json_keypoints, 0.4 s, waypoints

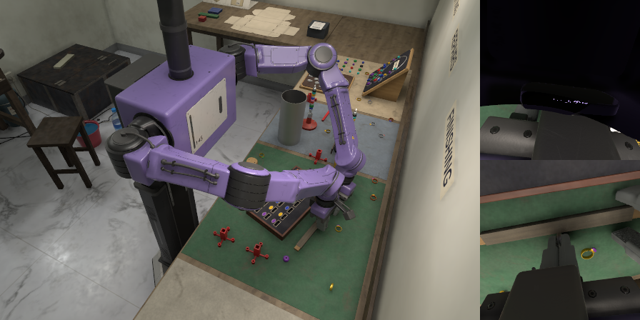R 513 47 29, 10 -2 -99, 22 98 0, 5. L 512 139 18, -6 -25 -97, -98 21 0, 45. Base. Camera 563 -606 930, -34 62 -70, 88 47 -1
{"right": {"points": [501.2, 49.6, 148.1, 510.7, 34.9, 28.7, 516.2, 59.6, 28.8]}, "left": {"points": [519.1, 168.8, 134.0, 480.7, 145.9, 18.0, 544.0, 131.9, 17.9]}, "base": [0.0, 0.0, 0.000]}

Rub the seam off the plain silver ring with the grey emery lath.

{"right": {"points": [501.7, 49.7, 147.5, 510.9, 37.5, 28.0, 515.4, 57.0, 28.1]}, "left": {"points": [518.6, 170.1, 132.4, 500.3, 141.4, 16.7, 524.7, 136.3, 16.8]}}
